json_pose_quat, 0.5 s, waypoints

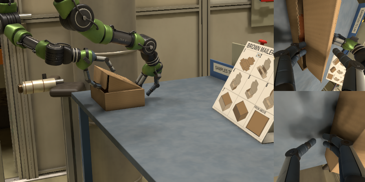R 580 -31 32, -22 27 -94, -98 -8 20, 17, tips 0 -17 145, 12 16 146, -12 17 147. L 398 -27 121, 68 -5 -73, 73 -5 68, 71, tips 0 45 146, 12 -43 147, -12 -43 147. Base. Camera -191 -1828 536, 37 90 -25, 92 -39 -4
{"right": {"position": [0.580, -0.031, 0.032], "rotation": [0.023, -0.714, 0.678, 0.174], "gripper": 0.017, "thumb": [0.000, -0.017, 0.145], "index": [0.012, 0.016, 0.146], "middle": [-0.012, 0.017, 0.147]}, "left": {"position": [0.398, -0.027, 0.121], "rotation": [0.267, 0.679, 0.637, 0.248], "gripper": 0.071, "thumb": [0.000, 0.045, 0.146], "index": [0.012, -0.043, 0.147], "middle": [-0.012, -0.043, 0.147]}, "base": [0.000, 0.000, 0.000]}

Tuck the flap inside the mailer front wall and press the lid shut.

{"right": {"position": [0.579, -0.031, 0.031], "rotation": [0.024, -0.713, 0.679, 0.173], "gripper": 0.018, "thumb": [0.000, -0.018, 0.145], "index": [0.012, 0.017, 0.147], "middle": [-0.012, 0.019, 0.147]}, "left": {"position": [0.404, -0.028, 0.115], "rotation": [0.204, 0.700, 0.658, 0.189], "gripper": 0.069, "thumb": [0.000, 0.046, 0.146], "index": [0.012, -0.040, 0.147], "middle": [-0.012, -0.042, 0.146]}}
